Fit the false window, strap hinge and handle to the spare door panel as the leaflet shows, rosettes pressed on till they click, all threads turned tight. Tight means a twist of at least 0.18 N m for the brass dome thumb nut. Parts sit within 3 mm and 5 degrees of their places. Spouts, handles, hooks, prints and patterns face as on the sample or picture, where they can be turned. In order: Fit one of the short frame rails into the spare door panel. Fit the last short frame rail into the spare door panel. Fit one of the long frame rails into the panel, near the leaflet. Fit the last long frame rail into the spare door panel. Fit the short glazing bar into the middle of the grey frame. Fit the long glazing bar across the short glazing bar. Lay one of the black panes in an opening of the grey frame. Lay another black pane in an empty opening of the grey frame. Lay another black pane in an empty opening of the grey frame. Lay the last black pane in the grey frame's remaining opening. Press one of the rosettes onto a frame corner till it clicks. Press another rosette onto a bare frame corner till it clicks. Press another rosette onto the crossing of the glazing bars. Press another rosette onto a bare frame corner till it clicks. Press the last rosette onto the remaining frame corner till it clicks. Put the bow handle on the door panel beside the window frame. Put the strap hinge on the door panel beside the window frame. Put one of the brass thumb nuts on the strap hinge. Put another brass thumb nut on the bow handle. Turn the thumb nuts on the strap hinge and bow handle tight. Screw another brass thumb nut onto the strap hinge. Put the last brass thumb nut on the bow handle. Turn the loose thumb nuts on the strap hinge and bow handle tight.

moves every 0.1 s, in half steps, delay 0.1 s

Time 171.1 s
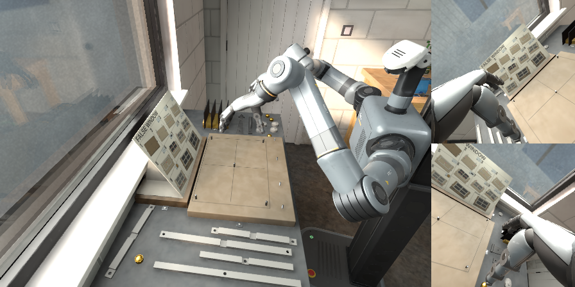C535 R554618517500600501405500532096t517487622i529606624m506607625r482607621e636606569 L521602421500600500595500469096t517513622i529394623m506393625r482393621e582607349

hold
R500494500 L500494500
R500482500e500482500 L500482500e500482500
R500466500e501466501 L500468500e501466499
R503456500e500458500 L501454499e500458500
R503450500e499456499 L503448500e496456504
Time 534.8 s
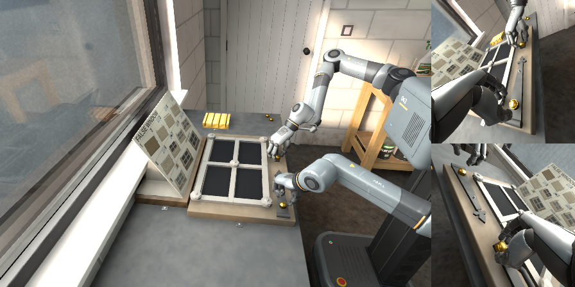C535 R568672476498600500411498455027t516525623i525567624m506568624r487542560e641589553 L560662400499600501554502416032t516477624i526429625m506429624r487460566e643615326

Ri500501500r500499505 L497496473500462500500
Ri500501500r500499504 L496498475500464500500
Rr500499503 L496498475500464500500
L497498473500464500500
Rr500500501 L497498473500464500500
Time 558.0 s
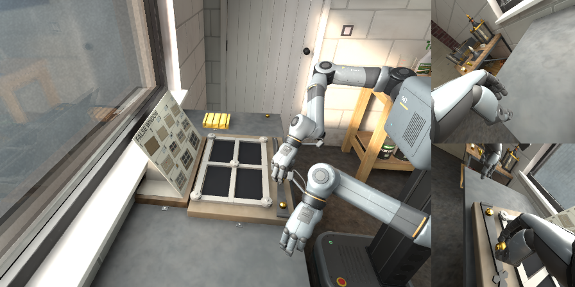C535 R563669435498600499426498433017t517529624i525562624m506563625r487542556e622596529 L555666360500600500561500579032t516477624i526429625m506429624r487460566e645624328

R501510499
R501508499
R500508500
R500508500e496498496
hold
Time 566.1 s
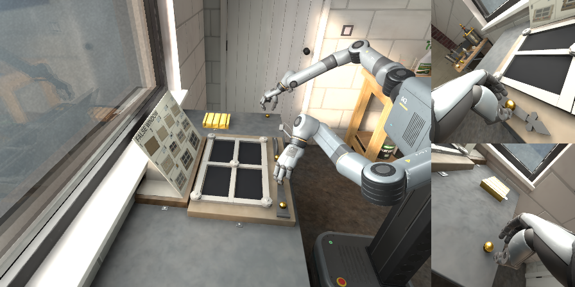C535 R581674601498600501401498514033t517522624i526572624m506571625r487540566e677583569 L564669434501600500561500579029t517476624i526431625m506430624r487460566e606613368

L500518500e497492503
L500518500e499494501
L500512500e499496501
hold
hold
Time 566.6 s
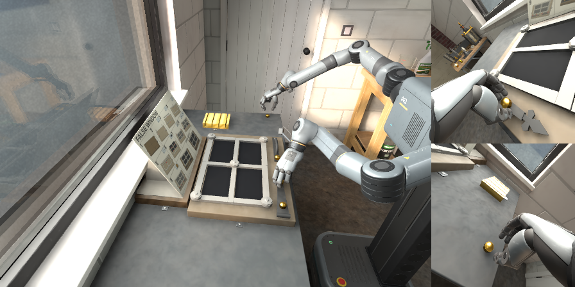C535 R581674601498600501401498514033t517522624i526572624m506571625r487540566e677583569 L564672434500600500561500579029t517476624i526431625m506430624r487460566e606611368

hold
R497506492 Lt500495500i500505500m500504500
R496514483 L500502500500502500500
R495516479 L500502500500506500500t500495500i500505500m500504500
R495518479500498500500 L501502499500510500500t500495500i500504500m500504500
R496524486 L501500499500520500500t500500499i500501500m500504501
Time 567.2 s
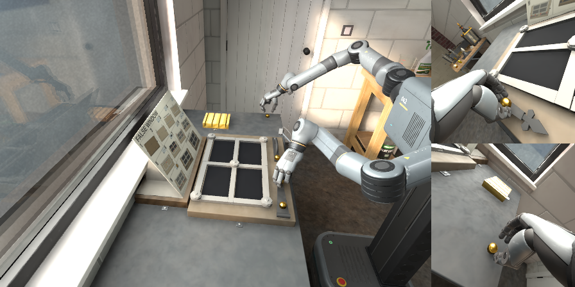C535 R580677597498600501401498514033t517522624i526572624m506571625r487540566e676584569 L564672434500600500564500577021t517472624i525435625m506434624r487460566e606611367

R500528497 L500500500500534500500t501494498i500503499m500501499
R503524500 L499500499500562500500t502482494i499509497m500506497r500500498
R501516499 L500500500500590500500t502473491i499513496m500509495r500500497e526466429
L501498499501602501500t502476491
L500496497501604501500t502473490i499513496m500511496r500500497e541462424
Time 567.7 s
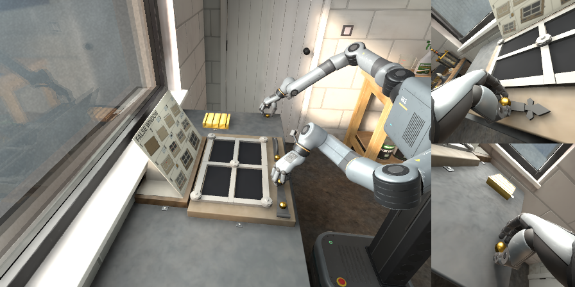C535 R580683596498600501401498513033t517522624i526572624m506571625r487540566e674586569 L564673434501600499595500530016t517469623i525437624m506436624r487460564e612605353

R500500500 L500496497500604500500t503472489i499515495m500512495r500500497
L500496497500606500500t503471488m500513494
L499498499500604500500t503473490i499514495m500512495r500500497e529456462
L499498499500598500500t502477492i499513496m500511496e511442491
L499496499503576500500t502478492i499512496m500510496r500499497
